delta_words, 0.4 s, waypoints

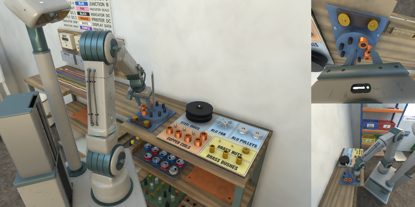R -83 577 1016, 13 94 30, -92 1 38, 45. Base. Camera 668, -2 49 87, 100 4 0

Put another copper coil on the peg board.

R left 2 down 42 away 1 tipaway 1
